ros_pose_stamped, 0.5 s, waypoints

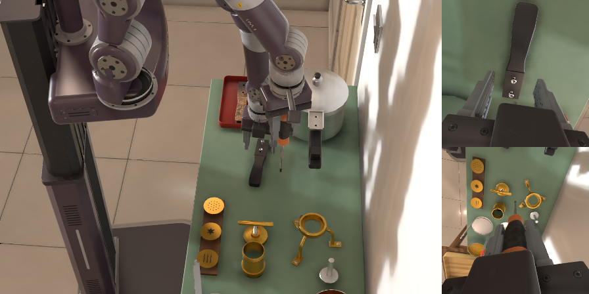R 383 -297 378, 0 0 -100, 98 20 0, 30. L 370 -56 51, 0 0 -100, -95 30 0, 61. Base. Camera 185 -1315 1534, 4 65 -76, 100 -9 -2
right_pose: {position: {x: 0.3831, y: -0.2966, z: 0.3784}, orientation: {x: 0.632, y: 0.775, z: -0.001, w: 0.001}}
right_gripper: {position: 0.0302}
left_pose: {position: {x: 0.3704, y: -0.0556, z: 0.0508}, orientation: {x: 0.592, y: -0.806, z: -0.002, w: 0.001}}
left_gripper: {position: 0.0608}
base: {forward: 0.0000, left: 0.0000, turn_left: 0.000}

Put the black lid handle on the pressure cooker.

right_pose: {position: {x: 0.3830, y: -0.2972, z: 0.3785}, orientation: {x: 0.632, y: 0.775, z: -0.001, w: 0.001}}
right_gripper: {position: 0.0208}
left_pose: {position: {x: 0.3702, y: -0.0567, z: 0.0308}, orientation: {x: 0.596, y: -0.803, z: -0.002, w: 0.001}}
left_gripper: {position: 0.0458}
base: {forward: 0.0001, left: 0.0000, turn_left: 0.000}
